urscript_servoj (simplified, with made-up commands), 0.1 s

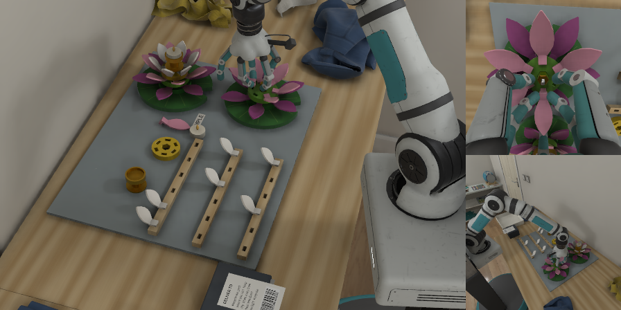R joints 53 39 90 -5 56 -73, 392 -471 86, -10 1 -99, 92 39 -9, 73, tips 0 -36 146, 35 -12 147, 9 10 146, -49 68 147, -13 -5 147. Torso joints 622. Base. Camera 429 962 1246, 0 -71 -71, -100 -3 3
servoj([0.9259, 0.6814, 1.5643, -0.0876, 0.9693, -1.2700])
rq_move(137)
set_thumb([0.000, -0.036, 0.146])
set_index([0.035, -0.012, 0.147])
set_middle([0.009, 0.010, 0.146])
set_ring([-0.049, 0.068, 0.147])
set_little([-0.013, -0.005, 0.147])
set_torso([0.622])
set_base([0.000, 0.000, 0.0000])

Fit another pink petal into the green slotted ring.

servoj([0.9251, 0.6897, 1.5562, -0.0869, 0.9712, -1.2609])
rq_move(141)
set_middle([0.006, 0.008, 0.145])
set_ring([-0.049, 0.068, 0.146])
set_little([-0.010, -0.003, 0.145])
set_base([0.000, 0.000, 0.0001])
